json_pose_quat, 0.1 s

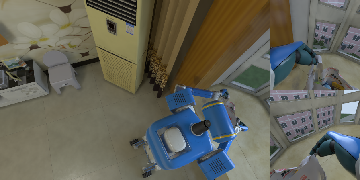R 677 -93 884, 62 44 -65, 58 -82 0, 0, tips 8 60 116, 19 33 118, 4 63 131. L 700 178 888, 54 -54 -65, -70 -71 0, 0, tips 14 -48 124, 23 -50 126, 4 -45 124. Base. Camera -409 -26 2406, 18 36 -91, 92 -38 3
{"right": {"position": [0.677, -0.093, 0.884], "rotation": [0.127, -0.865, -0.275, -0.401], "gripper": 0.000, "thumb": [0.008, 0.060, 0.116], "index": [0.019, 0.033, 0.118], "middle": [0.004, 0.063, 0.131]}, "left": {"position": [0.700, 0.178, 0.888], "rotation": [0.160, 0.839, -0.346, 0.388], "gripper": 0.000, "thumb": [0.014, -0.048, 0.124], "index": [0.023, -0.050, 0.126], "middle": [0.004, -0.045, 0.124]}, "base": [0.000, 0.000, 0.000]}

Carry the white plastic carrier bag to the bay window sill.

{"right": {"position": [0.676, -0.096, 0.857], "rotation": [0.121, -0.871, -0.273, -0.389], "thumb": [0.019, 0.078, 0.105], "index": [0.018, 0.024, 0.111], "middle": [0.005, 0.035, 0.116]}, "left": {"position": [0.699, 0.180, 0.859], "rotation": [0.155, 0.844, -0.344, 0.380], "gripper": 0.001, "thumb": [0.021, -0.085, 0.102], "index": [0.017, -0.021, 0.109], "middle": [0.006, -0.033, 0.117]}}
